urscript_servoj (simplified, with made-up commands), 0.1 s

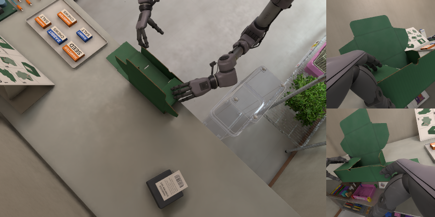R joints -20 8 130 51 -58 21, 386 -126 908, 6 83 -56, 100 -4 4, 96, tips 15 -13 123, 26 105 125, 5 106 126, -16 106 122, -39 100 104. L joints -6 1 118 44 -51 -23, 505 143 918, 39 -49 -78, -79 25 -55, 92, tips 15 7 124, 25 -100 125, 5 -100 126, -16 -105 121, -39 -98 105. Torso joints 477. Base. Camera 975 252 1961, -31 -10 -95, -64 76 13
right: servoj([-0.3574, 0.1474, 2.2612, 0.8835, -1.0114, 0.3706])
right: rq_move(0)
right: set_thumb([0.015, -0.013, 0.123])
right: set_index([0.026, 0.105, 0.125])
right: set_middle([0.005, 0.106, 0.126])
right: set_ring([-0.016, 0.106, 0.122])
right: set_little([-0.039, 0.100, 0.104])
left: servoj([-0.0992, 0.0246, 2.0669, 0.7685, -0.8967, -0.3999])
left: rq_move(12)
left: set_thumb([0.015, 0.007, 0.124])
left: set_index([0.025, -0.100, 0.125])
left: set_middle([0.005, -0.100, 0.126])
left: set_ring([-0.016, -0.105, 0.121])
left: set_little([-0.039, -0.098, 0.105])
set_torso([0.477])
set_base([0.000, 0.000, 0.0000])

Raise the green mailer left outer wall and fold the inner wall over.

right: servoj([-0.3622, 0.1490, 2.2656, 0.8847, -1.0135, 0.3718])
right: set_thumb([0.015, -0.012, 0.123])
right: set_middle([0.005, 0.105, 0.126])
right: set_ring([-0.016, 0.105, 0.122])
right: set_little([-0.039, 0.102, 0.104])
left: servoj([-0.1029, 0.0241, 2.0482, 0.7433, -0.9310, -0.3534])
left: rq_move(13)
left: set_middle([0.005, -0.099, 0.126])
left: set_ring([-0.013, -0.069, 0.121])
set_base([0.000, 0.000, -0.0001])
